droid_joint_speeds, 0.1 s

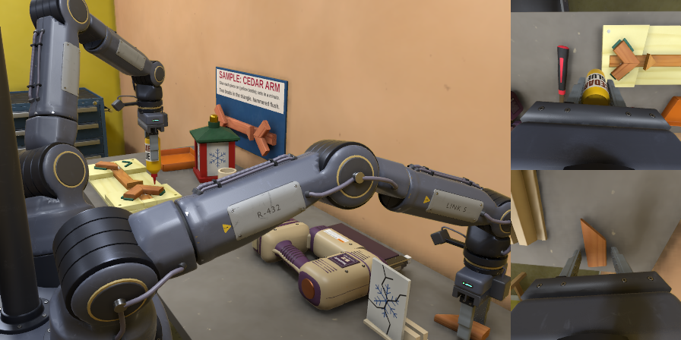R joints 3 75 -32 32 12 72 65, 676 -318 879, 0 0 -100, 98 20 0, 56. L joints 30 15 -9 91 -15 62 -38, 371 504 1042, 0 0 -100, 10 100 0, 40. Torso joints 569. Base. Camera -55 -733 1411, 50 81 -31, 85 -52 1

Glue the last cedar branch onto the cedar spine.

[0.01, -0.02, 0.02, 0.03, 0.02, -0.02, -0.02, 0.72, 0.00, 0.00, 0.00, 0.00, 0.00, 0.00, 0.00, 0.67, 0.000, 0.000, 0.000, 0.00]
